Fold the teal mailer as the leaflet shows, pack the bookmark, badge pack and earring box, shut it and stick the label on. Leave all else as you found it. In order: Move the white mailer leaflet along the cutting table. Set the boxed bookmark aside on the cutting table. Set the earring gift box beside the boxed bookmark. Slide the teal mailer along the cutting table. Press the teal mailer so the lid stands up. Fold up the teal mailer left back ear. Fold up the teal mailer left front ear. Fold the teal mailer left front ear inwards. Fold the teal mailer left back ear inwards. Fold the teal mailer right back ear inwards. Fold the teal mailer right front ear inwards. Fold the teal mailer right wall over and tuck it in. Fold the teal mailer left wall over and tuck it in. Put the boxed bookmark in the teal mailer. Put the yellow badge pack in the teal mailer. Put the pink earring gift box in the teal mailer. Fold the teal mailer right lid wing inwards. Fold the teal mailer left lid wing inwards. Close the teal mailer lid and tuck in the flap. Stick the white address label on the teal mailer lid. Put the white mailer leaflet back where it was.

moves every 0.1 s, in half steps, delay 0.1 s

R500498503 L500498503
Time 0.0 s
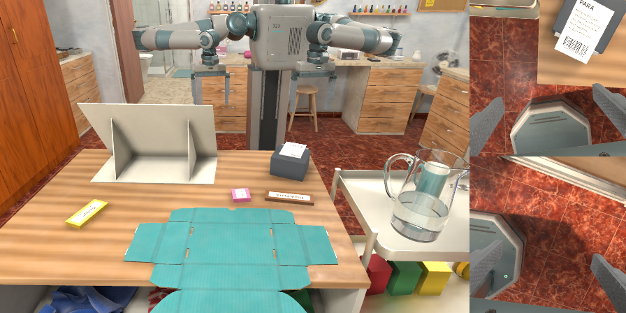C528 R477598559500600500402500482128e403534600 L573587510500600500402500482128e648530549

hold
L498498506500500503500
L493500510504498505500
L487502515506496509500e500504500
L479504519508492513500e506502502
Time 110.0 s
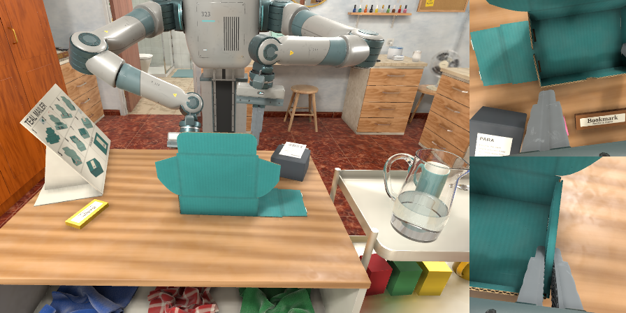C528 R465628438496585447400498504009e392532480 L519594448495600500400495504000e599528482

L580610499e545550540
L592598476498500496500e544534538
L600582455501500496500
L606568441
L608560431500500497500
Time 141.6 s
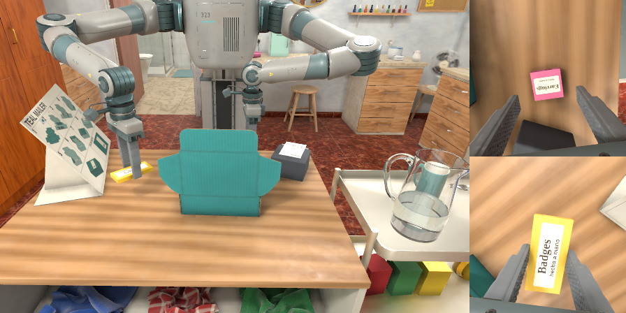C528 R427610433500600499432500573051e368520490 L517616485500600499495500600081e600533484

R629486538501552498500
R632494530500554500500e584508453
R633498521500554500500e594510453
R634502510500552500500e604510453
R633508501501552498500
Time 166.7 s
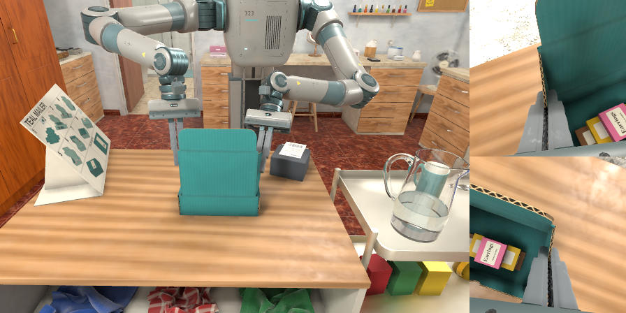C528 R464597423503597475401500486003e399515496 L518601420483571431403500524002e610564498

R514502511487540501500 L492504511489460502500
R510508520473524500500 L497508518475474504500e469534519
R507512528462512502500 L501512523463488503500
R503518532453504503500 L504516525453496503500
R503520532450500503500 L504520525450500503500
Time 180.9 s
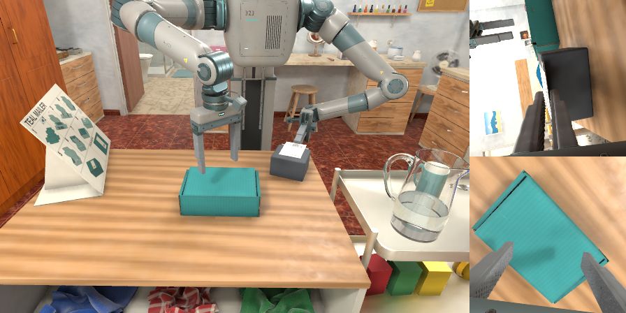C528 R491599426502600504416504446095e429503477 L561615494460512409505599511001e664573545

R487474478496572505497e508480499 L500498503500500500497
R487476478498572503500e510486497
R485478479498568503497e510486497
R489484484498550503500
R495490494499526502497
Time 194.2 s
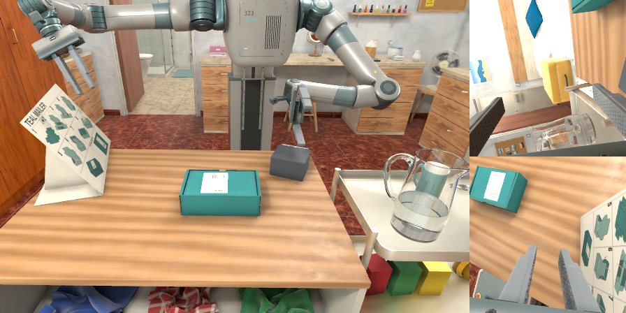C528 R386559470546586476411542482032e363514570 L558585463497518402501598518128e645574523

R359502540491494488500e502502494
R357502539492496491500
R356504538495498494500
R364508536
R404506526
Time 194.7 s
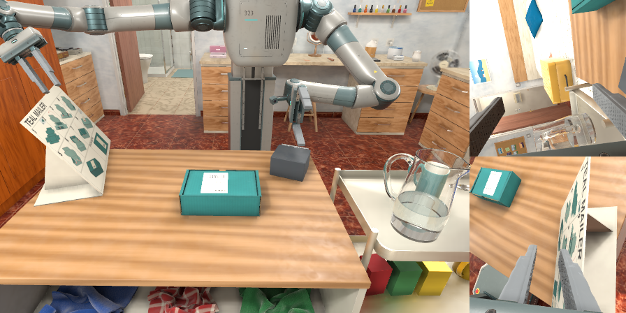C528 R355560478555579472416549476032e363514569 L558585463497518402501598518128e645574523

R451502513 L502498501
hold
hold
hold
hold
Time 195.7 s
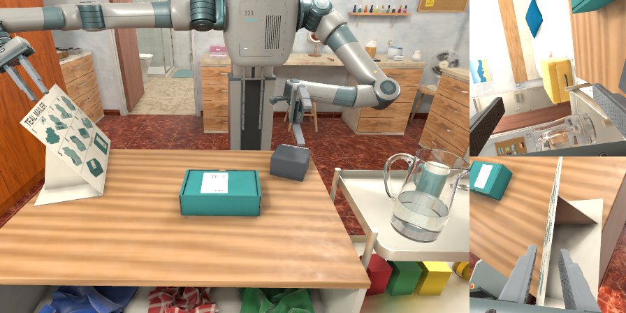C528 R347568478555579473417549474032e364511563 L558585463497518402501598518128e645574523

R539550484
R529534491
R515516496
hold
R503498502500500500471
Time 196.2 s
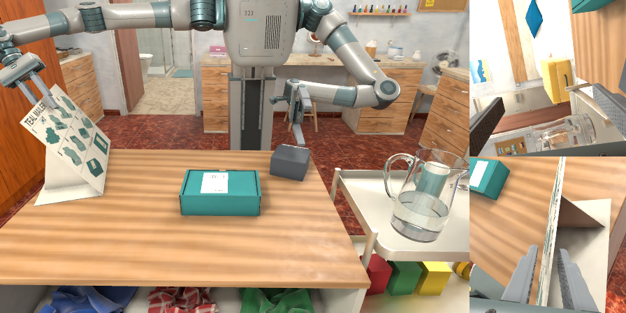C528 R354578474555579473417549474029e364512563 L558585463497518402501598518128e645574523

hold
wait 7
R503496502
hold
hold
R503482502
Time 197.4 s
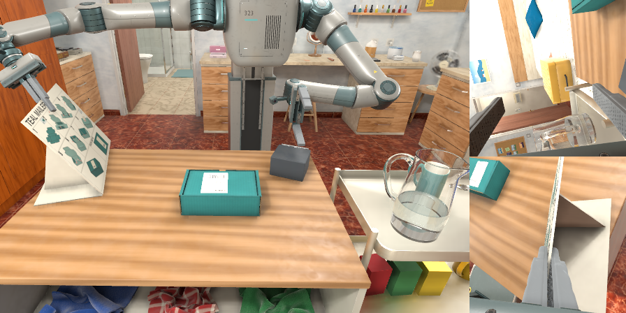C528 R354578474555579473417549474003e364512563 L558585463497518402501598518128e645574523

R505468504499498502500
R517466510500486500500
R531474518500470500500
R544484525501458498500
R553488529500452500500
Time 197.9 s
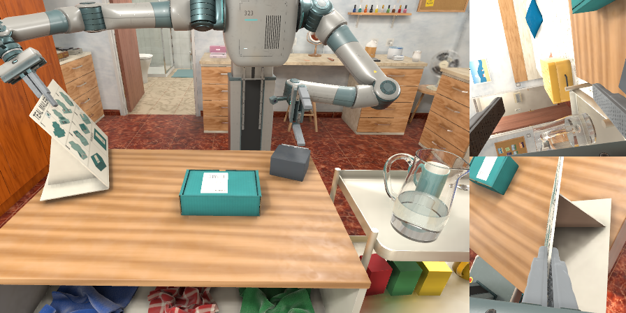C528 R357574476557580479419548466003e364512563 L558585463497518402501598518128e645574523

R564490535500452497500
R576490539498450499500
R588492540501450498500
R596492538500450500500
R607494534501452498500
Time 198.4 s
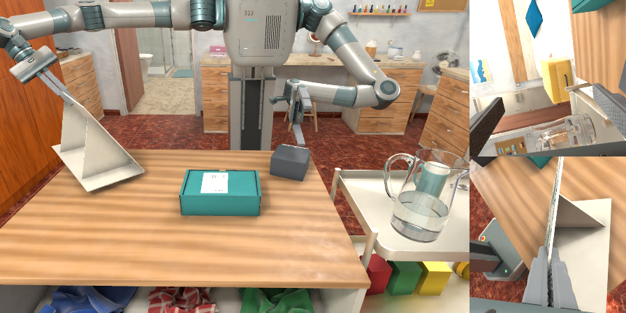C528 R372573483560580500437548439003e364510561 L558585463497518402501598518128e645574523

R613494529500452497500
R619496521501454498500
R622494510501456498500
R622494500501458498500
R620496492501462498500e514472431 Le498500499
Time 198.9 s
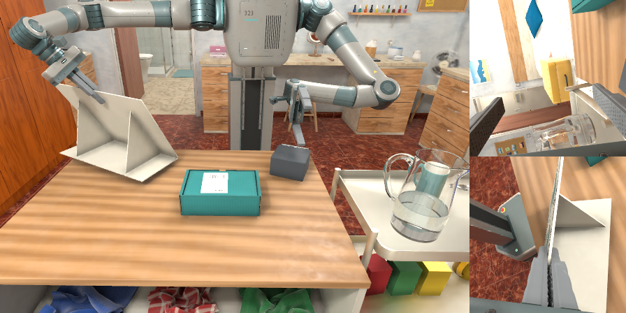C528 R395573487557580521461548421003e364509559 L558585463497518402501598518128e645574523

R619496481501464498500
R617494472500466500500
R615496465500468500500
R611498460500470500500
R609500454500472500500
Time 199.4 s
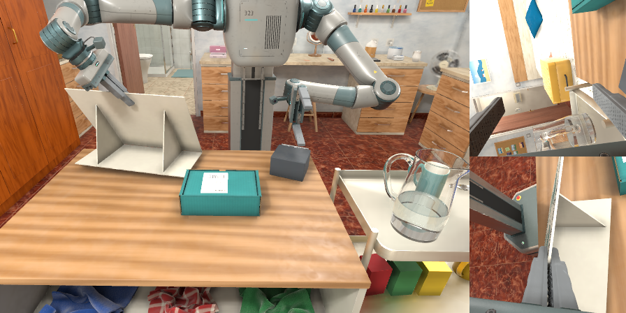C528 R420573482550579535483549414003e368503543 L558585463497518402501598518128e645574523

R604502450500474500500e557472383
R585506456500480500500e552474402
R561512468500486500500
R532516484
R514520495
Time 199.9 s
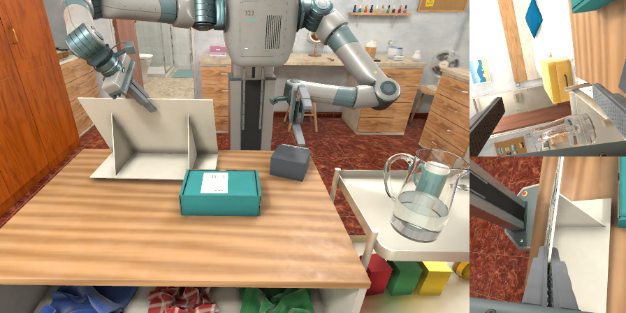C528 R438575473544579543497548413003e378498522 L558585463497518402501598518128e644574523

hold
R502506501502500501527
hold
R502500504
R502500504500500500500
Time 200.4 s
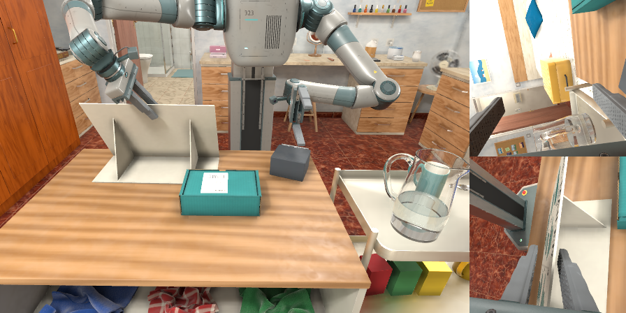C528 R439577472543579543498549413030e380499519 L558585463497518402501598518128e644574523

hold
hold
hold
hold
R488474489
R477452478
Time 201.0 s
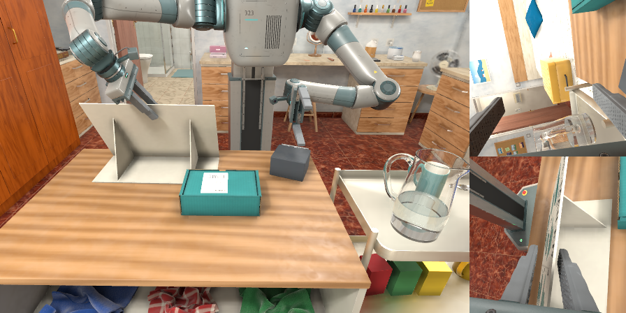C528 R439577473543579543498549413030e380499519 L558585463497518402501598518128e644574523

R468434466
R465428469
R471416489e503470502
R478410513500500500512
R487418531
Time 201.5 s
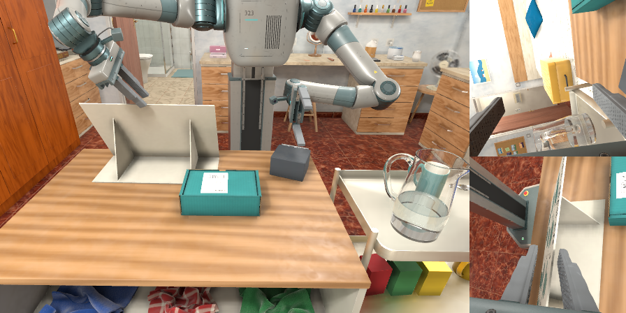C528 R432564467544579543498549413030e381495519 L558585463497518402501598518128e644574523

R492434534500500500539
R497448530
R500454527502500501540
R500454527502498501540
R500456527500498500528
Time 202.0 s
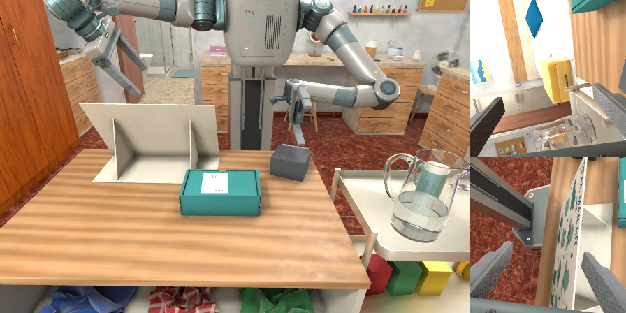C528 R431551473543579543497549413111e377492525 L558585463497518402501598518128e644574523

R499468522
hold
hold
hold
hold
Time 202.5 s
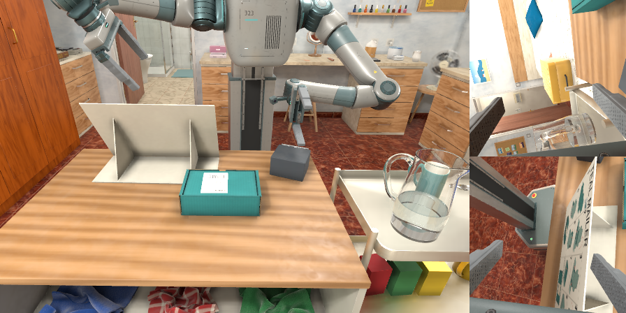C528 R430546476543579543498548413128e376492528 L558585463497518402501598518128e644574523

hold
hold
hold
hold
hold
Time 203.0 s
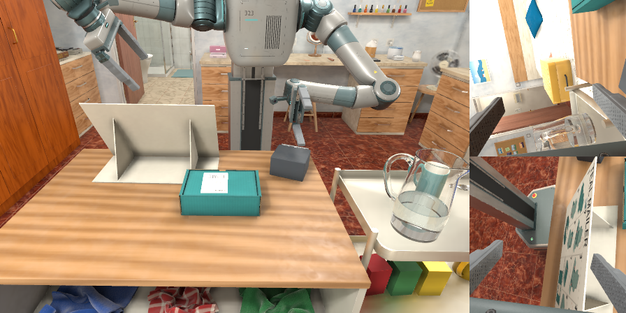C528 R430546476543579543498549413128e376492528 L558585463497518402501598518128e644574523

hold
hold
hold
hold
hold
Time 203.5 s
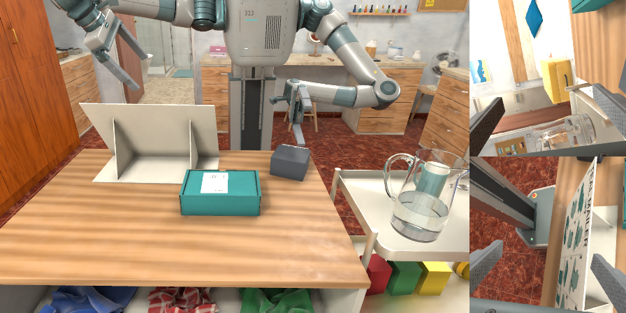C528 R430546476543579543498549413128e376492528 L558585463497518402501598518128e644574523

done
